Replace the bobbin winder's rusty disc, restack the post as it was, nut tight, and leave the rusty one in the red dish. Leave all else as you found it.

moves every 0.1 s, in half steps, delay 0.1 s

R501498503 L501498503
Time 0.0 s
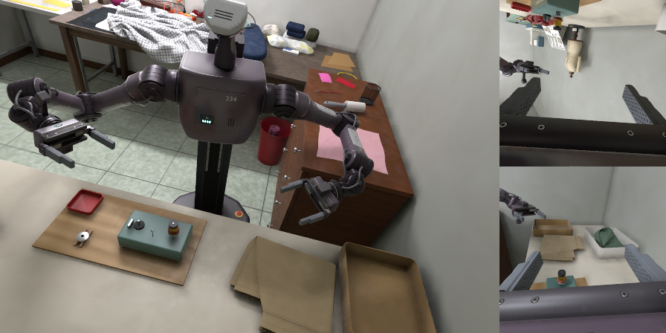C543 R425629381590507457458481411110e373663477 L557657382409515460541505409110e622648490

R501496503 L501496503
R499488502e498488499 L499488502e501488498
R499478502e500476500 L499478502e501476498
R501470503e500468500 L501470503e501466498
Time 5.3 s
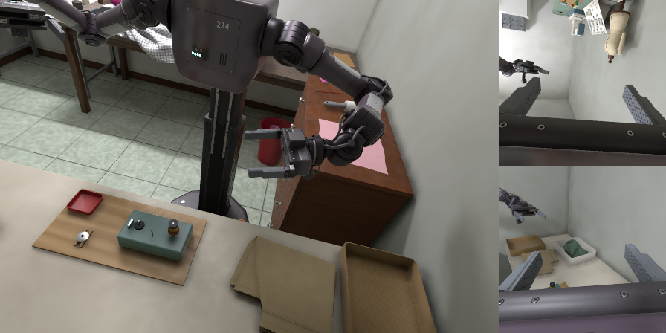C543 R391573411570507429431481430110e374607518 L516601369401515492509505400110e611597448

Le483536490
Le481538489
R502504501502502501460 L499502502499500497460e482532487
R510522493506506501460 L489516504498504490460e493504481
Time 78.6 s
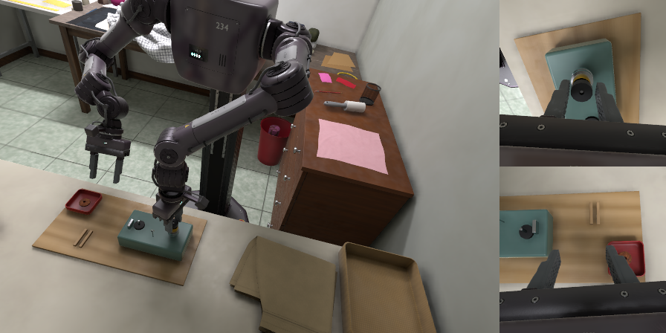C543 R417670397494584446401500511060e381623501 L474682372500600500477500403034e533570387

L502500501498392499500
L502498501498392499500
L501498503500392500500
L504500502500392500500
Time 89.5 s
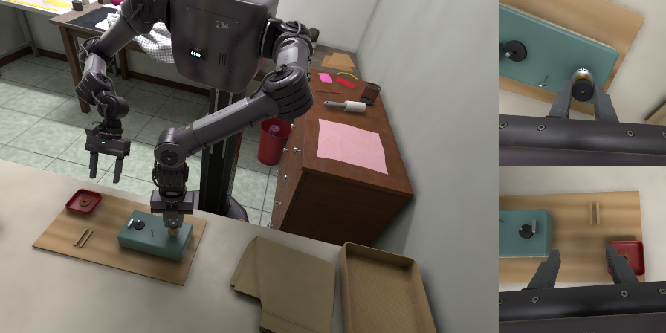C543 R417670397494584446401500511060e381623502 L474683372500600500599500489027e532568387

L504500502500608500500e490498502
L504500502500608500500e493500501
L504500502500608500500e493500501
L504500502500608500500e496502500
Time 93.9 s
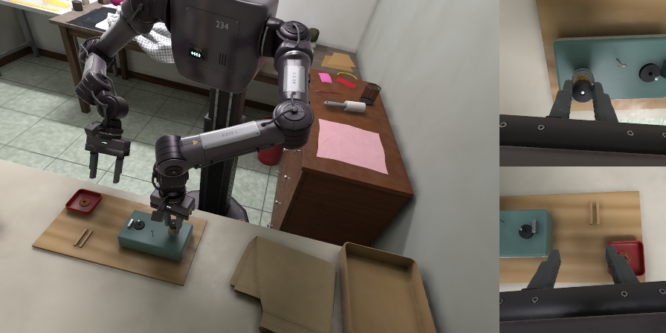C543 R417670397494584446401500511060e381622502 L474683372500600500404500529025e542591389

hold
L504498502500500500504
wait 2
L504498502500546500500
L504498502500592500500e490476493
L504498502500608500500
L504498502500608500500
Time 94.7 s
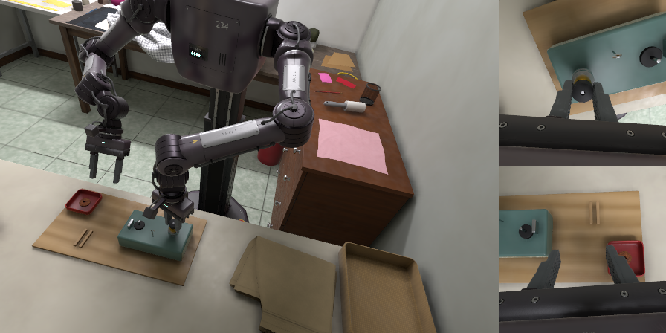C543 R417670397494584447401500511060e381623502 L474683372500600500427500568025e541587388

L504498502500608500500
L504498502500608500500e485468495
L504498502500608500500
L504498502500608500500
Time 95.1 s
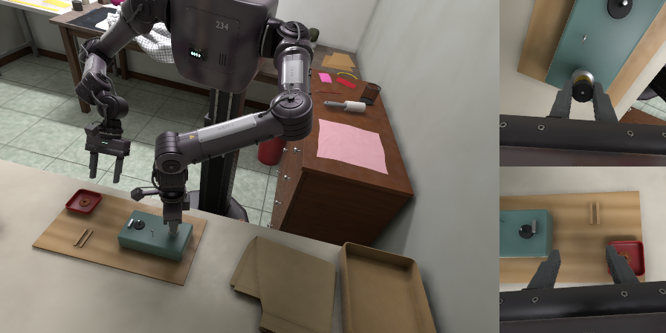C543 R417670397494584446401500511060e381623502 L474683372500600500501500600025e538581387

L504498502500608500500
L504498502500608500500e483468499
L504498502500608500500
L504498500500608500500
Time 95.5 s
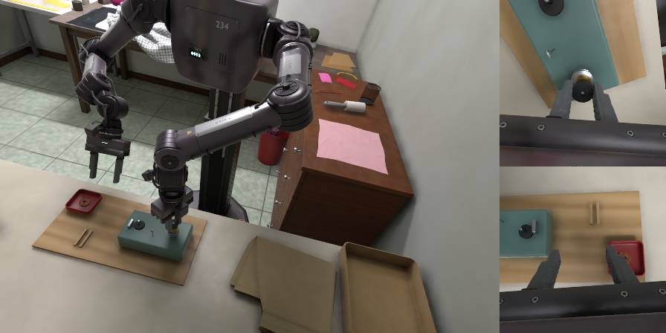C543 R417670397494584446401500511060e381623502 L474683372500600500575500566025e535575387

L504498500500608500500
L504498500500608500500e477468503
L504498500500608500500
L504498500500608500500e486486502
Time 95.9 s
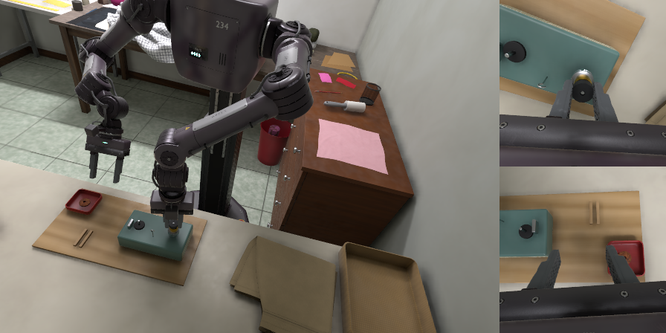C543 R417670397494584446401500511060e381623502 L474683372500600500599500489025e531568387

L504498500500608500500e493496501
L504496502500608500500e493496501
L504496502500608500500e496498500
L504496502500608500500e498500499
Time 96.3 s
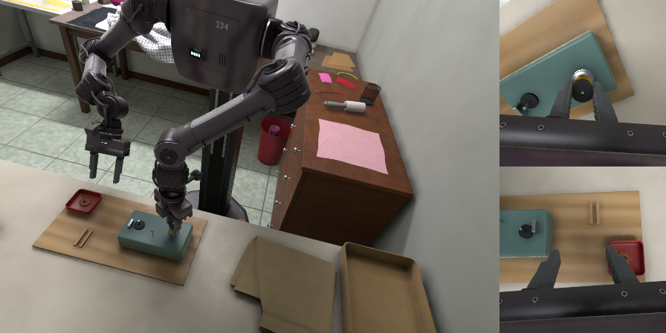C543 R417670397494584446401500511060e381622502 L474683372500600500558500419025e531567387

L504496502500608500500e497506501
L504496502500608500500e498500499
L504496502500610500500e496498500
L504496502500608500500e498500499
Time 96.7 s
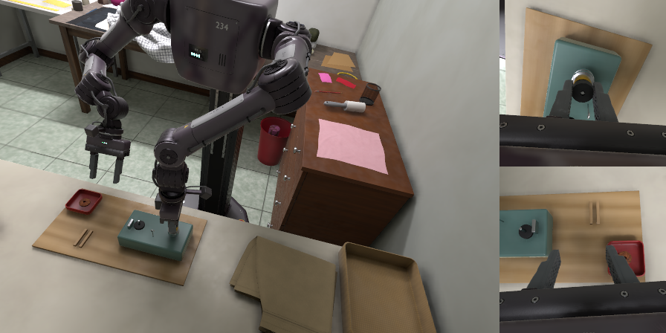C543 R417670397494584446401500511060e381622502 L474683372500600500479500402025e531567387

L504496502500608500500
L504496502500600500510
L504496502500562500509
L504496502500512500500
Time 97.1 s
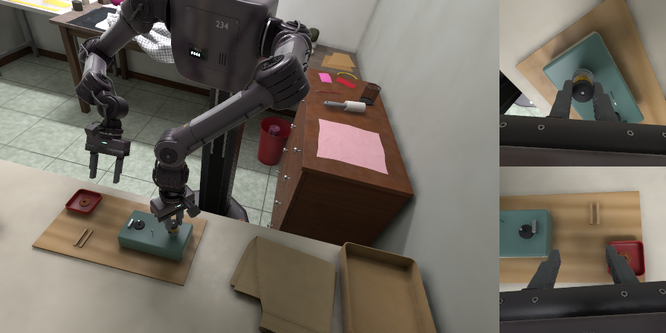C543 R417670397494584446401500511060e381622502 L474683372500600500417500444025e528564388

L504496502500454500500
L503498503500412500500
L502500501500396500500
L502500501500392500500
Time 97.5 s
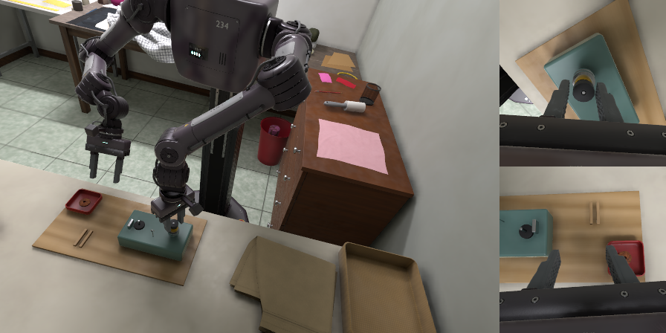C543 R418670397494584446401500511060e381622502 L474683372500600500448500415034e532568387

L501500503500392500500
L501498503500392500500
L502498501500392500500
L504498502498392499500
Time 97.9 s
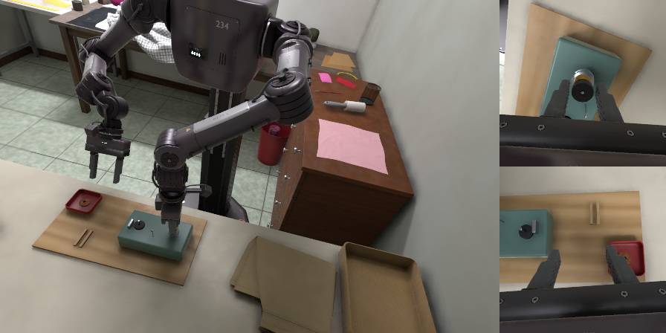C543 R417670397494584446401500511060e381622502 L474683372500600501528500404034e536576387

L504500502498392499500
L502500501499392502500
L501498503499392502500
L503498503500392500500
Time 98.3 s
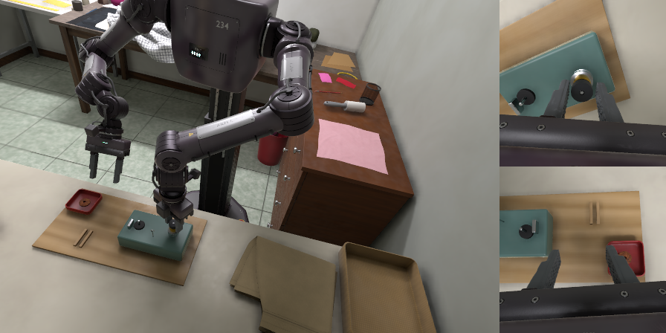C543 R417670397494584446401500511060e381622502 L474683372500600500585500448034e539581387

L501500503500392500500
L502500501500392500500e500522504
L502498501500392500500
L502498501500392500500e498518504
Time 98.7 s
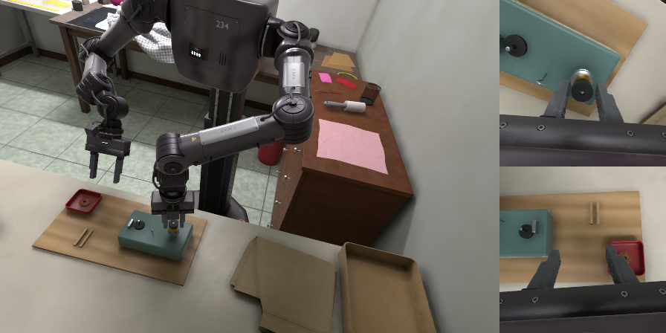C543 R417670397494584447401500511060e381622502 L474683372500600500593500538034e541588389

L504500502500392500500e497506501
L504498502500392500500e496502500
L501496503500392500500e496500500
L501498503500392500500e497502501
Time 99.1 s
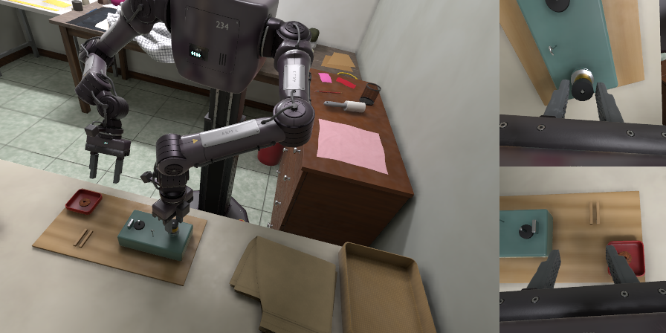C543 R417670397494584446401500511060e381623502 L474683372500600500534500594034e541589389

L501498503500394500500e496502500
L504500502500392500500e494498499
L502498501500392500500e496500500
L502498501500392500500e496500500
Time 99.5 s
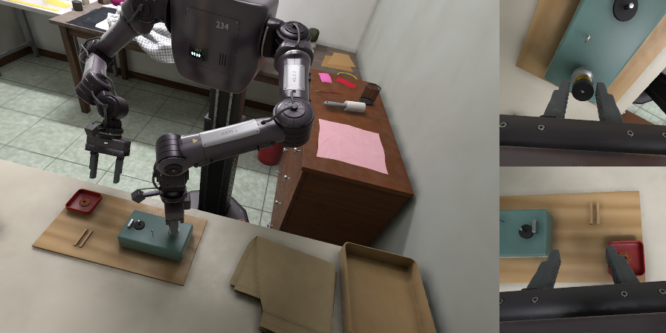C543 R417670397494584446401500511060e381623502 L474683372500600500454500589034e541589389

L503500503500392500500e496502500
L502498501500400500481
L502498501500438500500
hold
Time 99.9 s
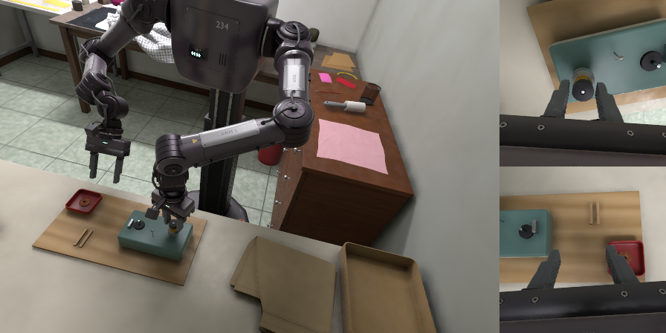C543 R417670397494584446401500511060e382623502 L474683372500600500405500532034e541591389

hold
hold
hold
hold
L504500502500524500500
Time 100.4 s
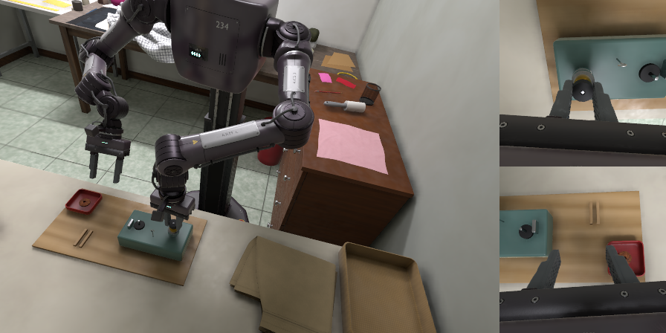C543 R417670397494584446401500511060e382623502 L474683372500600500404500529025e541591389

L504500502500564500500
L504500502500590500500e492476494
L504500502500598500500
L504498502500600500500
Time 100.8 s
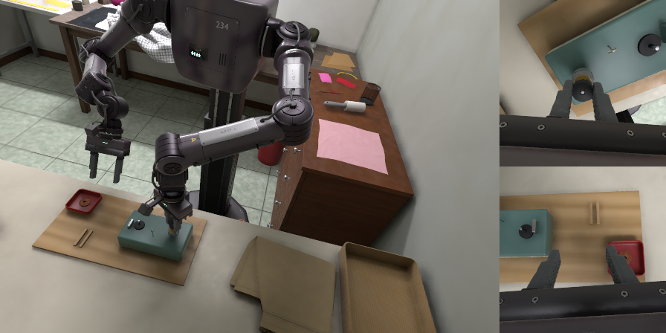C543 R417670397494584446401500511060e382623502 L474683372500600500438500579025e540587388

L504498502500600500500
L504498502500600500500e486476496
L504498502500600500500
L504498502500600500500
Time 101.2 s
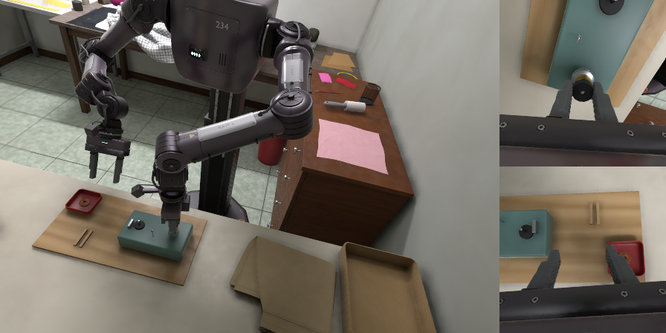C543 R417670397494584446401500511060e382623502 L474683372500600500511500599025e539582387

L504498502500600500500e484472497
L504498502500598500500
L504498502500600500500
L504498502500600500500e480470500
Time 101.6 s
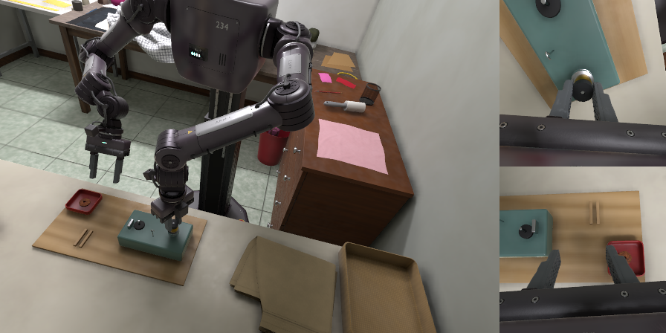C543 R417670397494584447401500511060e382623502 L474683372500600500577500564025e536576387

L504498502500600500500
L504498502500600500500
L504498502500598500500
L504498502500584500500
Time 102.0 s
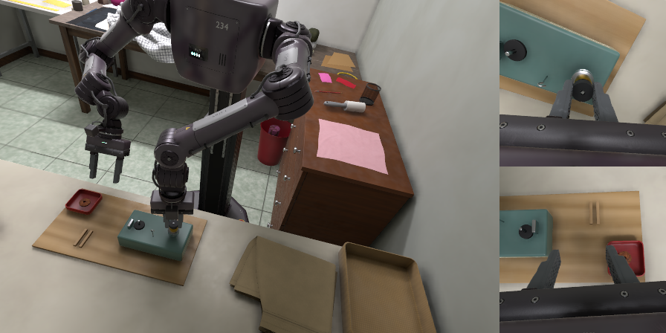C543 R417670397494584446401500511060e382623502 L474683372500600500600500492025e533569387

L504498502500558500500
L504498502500538500500e496500500
L504498502500532500500
L504498502500532500500
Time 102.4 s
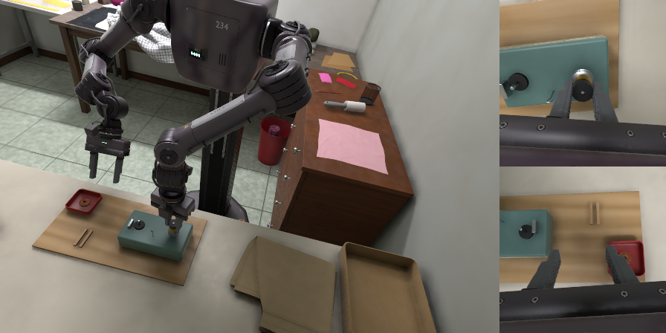C543 R417670397494584446401500511060e382623502 L474683372500600500591500458025e531568387

L504498502500534500500
L504498502500534500500e496498500
L504498502500532500500e503510499
L504498502500532500500
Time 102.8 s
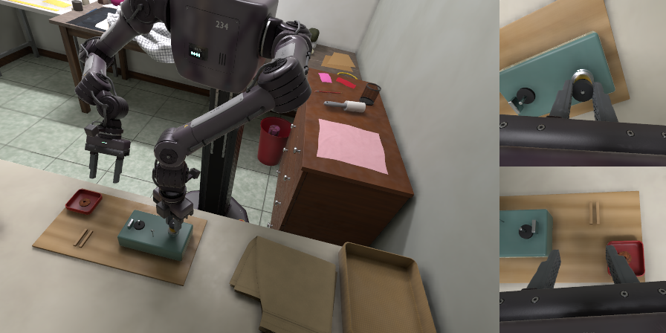C543 R417670397494584447401500511060e382623502 L474683372500600500577500436025e531567387

L504498502500532500500
L504498502500532500500e496498500
L504498502500532500500e500508500
L504498502500532500500
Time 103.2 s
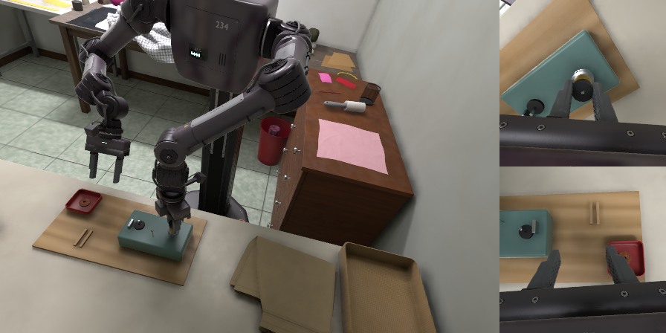C543 R417670397494584447401500511060e382623502 L474683372500600500558500419025e531567387

L504498502500534500500
L504498502500534500500
L504498502500532500500e498500499
L504498502500532500500e503510499
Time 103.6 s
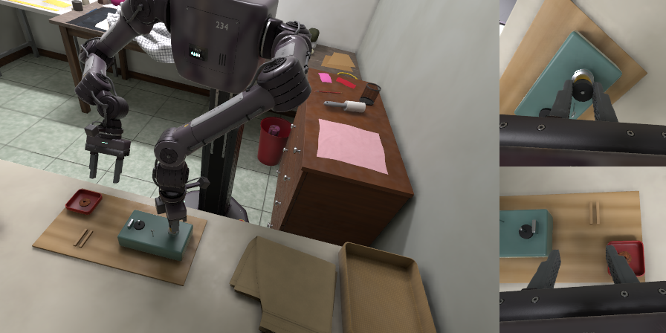C543 R417670397494584446401500511060e382623502 L474683372500600500536500407025e531566387

L504498502500534500500
L504498502500532500500
L504498502500528500500e496498500
L504498502500526500500e500508500
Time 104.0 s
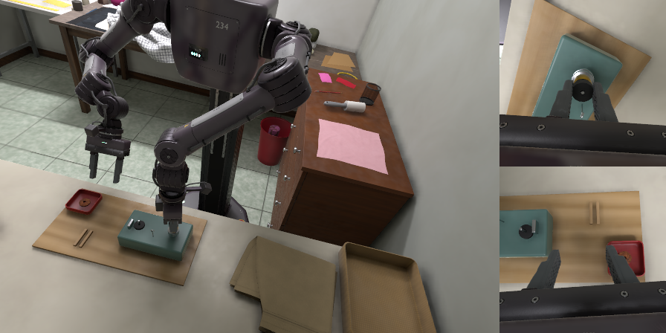C543 R417670397494584446401500511060e382623502 L474683372500600500513500401025e531566387

L504498502500526500500
L504498502500492500500e496498500
hold
hold
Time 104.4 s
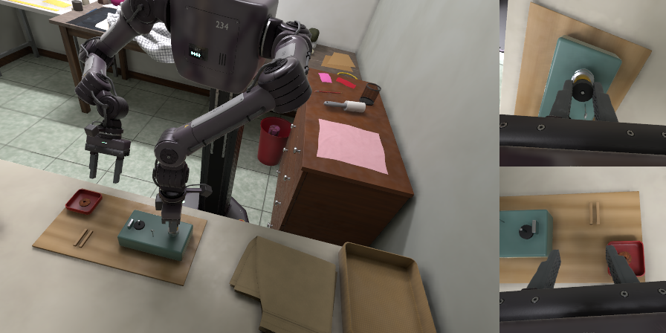C543 R417670397494584446401500511060e381622502 L474683372500600500511500401025e531566387

hold
hold
L502498501500504500500
L502498501500516500500e500512500
L502498501500530500500
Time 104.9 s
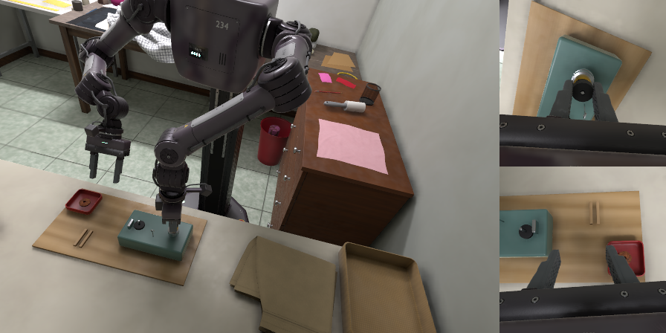C543 R417670397494584446401500511060e381622502 L474683372500600500507500400025e531567387

L502498501500538500500
R502498501 L502498501500538500500e493498501
L502498501500532500500
L502498501500528500500e497508501
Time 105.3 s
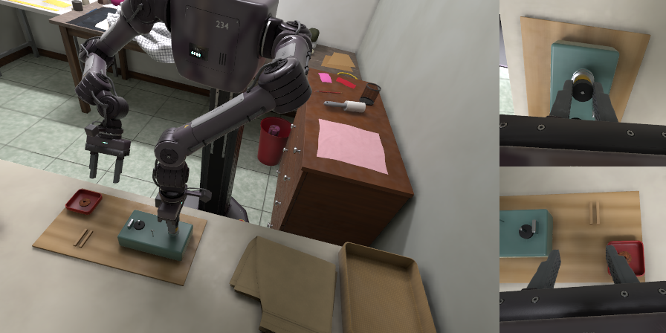C543 R417670397494584446401500511060e381622502 L474683372500600500482500402025e531567387

L502498501500526500500
L502498501500526500500
L502498501500528500500
L502498501500526500500
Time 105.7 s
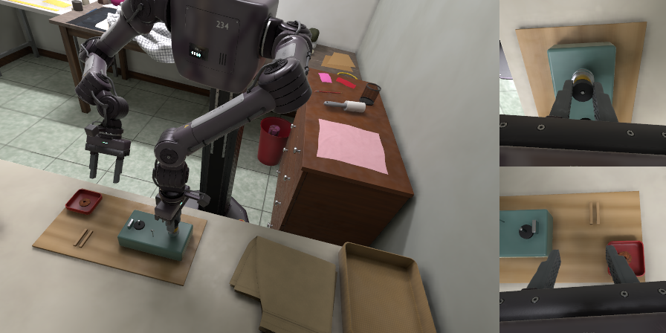C543 R417670397494584446401500511060e382622502 L474683372500600500464500407026e530566387

L502498501500520500500e501502498
L503498499500514500500
L503498499500512500500e503508497
L503498499500512500500
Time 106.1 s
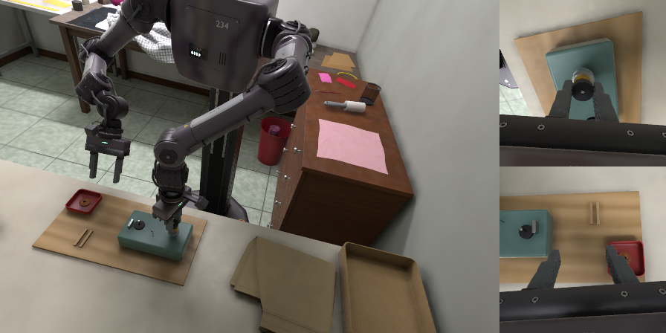C543 R417670397494584446401500511060e382622502 L474683372500600500454500411026e531567387

L503498499500512500500
L503498499499516502500
L503498499499524502500
L503498499500526500500
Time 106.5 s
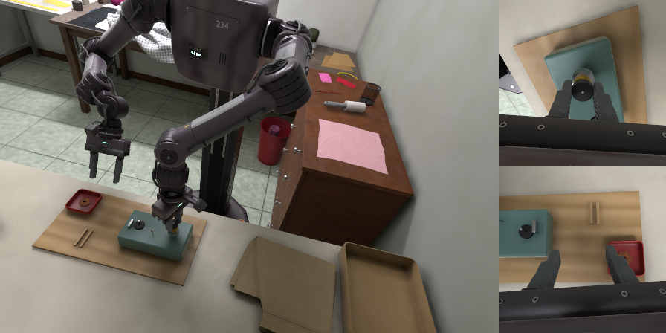C543 R417670397494584446401500511060e382622502 L474683372500600500444500417027e531567387

L502498501500516500500
hold
hold
L502498501498502499517
hold
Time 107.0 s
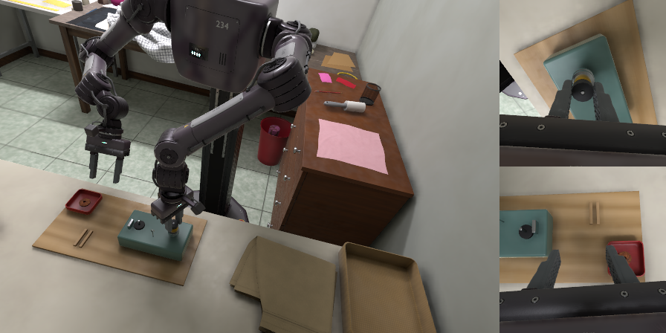C543 R417670397494584446401500511060e381622502 L474683372500600501439501421027e530566387

hold
hold
hold
hold
hold
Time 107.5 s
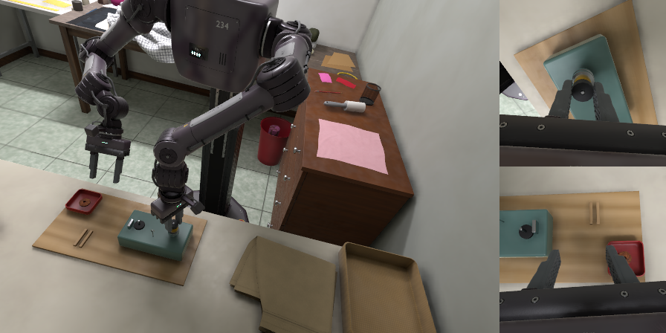C543 R417670397494584446401500511060e381622502 L474683372500600500438500421035e530566387

hold
L504490502
L504464502
L509446504498494504516
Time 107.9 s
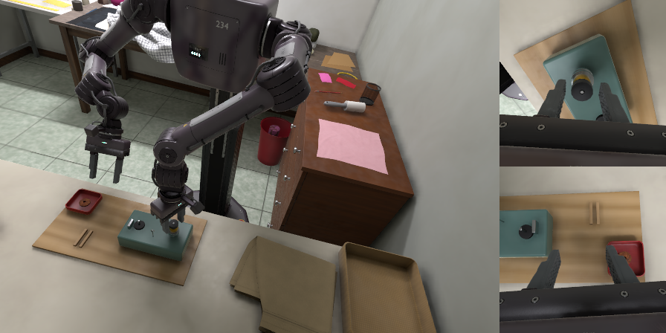C543 R417670397494584447401500511060e381622502 L474681372501600500438500422044e531564387

L522446505492482507500
L533458509489474510500
L538474508488470512500
L536484508487470514500
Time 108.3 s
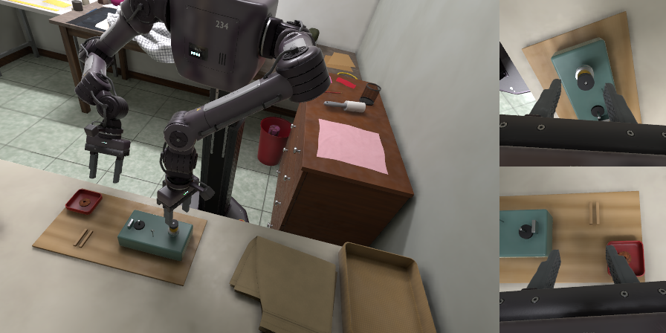C543 R417670397494584446401500511060e381622502 L478671373496600494448493415060e541558387

L533488509487470514500
L535490509488470512500
L535490509488470512500
L536490508486470511500
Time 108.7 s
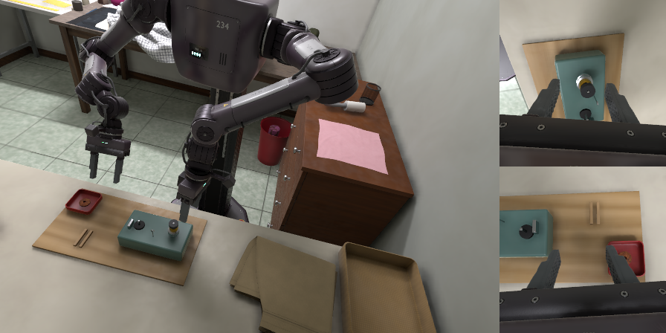C543 R417670397494584447401500511060e381622502 L486668375488597481474479406060e557558389

L538490508486468511500
L537488510488468512500e550514512
L537488510488470512500e555528514
L538490508487470514500e551528514
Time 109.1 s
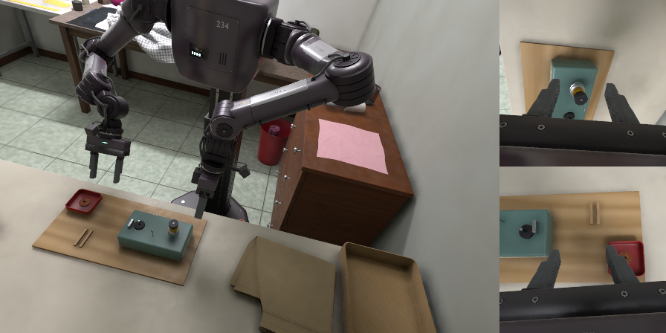C543 R417670397494584446401500511060e381622502 L494666377485594468500468405060e569561392

L539490507485470513500e542518515
L536488508486470511500
L535490509489472510500
L532492508489476510500
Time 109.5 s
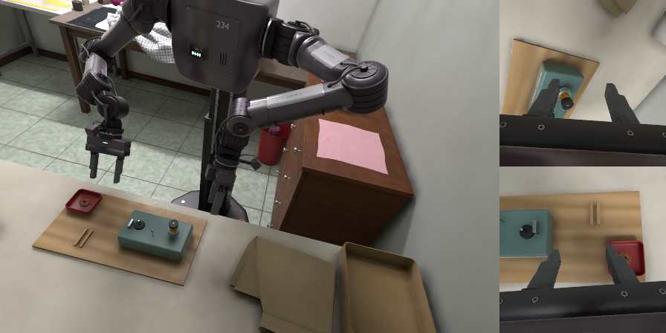C543 R418670397494584446401500511060e382622502 L502664378485588455524459412060e577564395

L524494506492480507500
L515494505496488505500e514512504
Le509508504
hold
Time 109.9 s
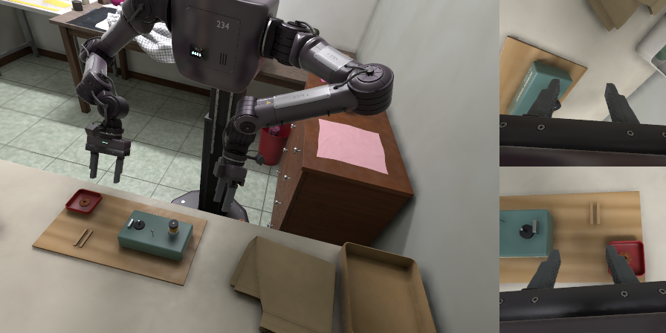C543 R418670397494584446401500511060e382623502 L507662379487585449537457418060e581566397

hold
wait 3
L499500502
hold
L499498502500498500500
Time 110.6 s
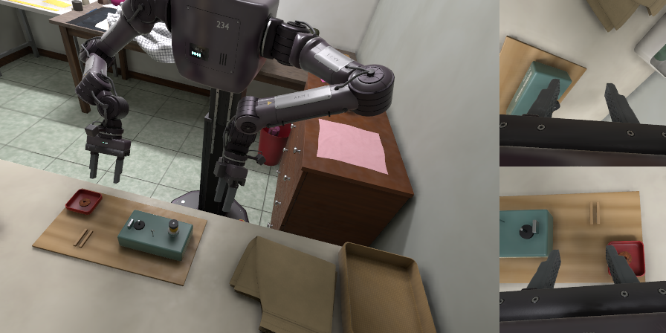C543 R418670397494584446401500511060e382623502 L507663379487585449537456418060e580566397

hold
hold
L501500503
hold
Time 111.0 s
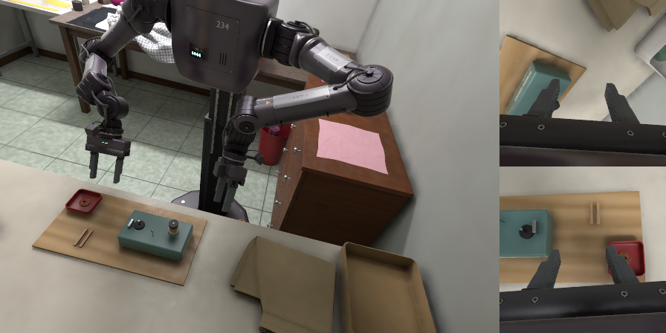C543 R417670397494584447401500511060e382623502 L506662379487585449538457418060e580566396

hold
hold
hold
hold
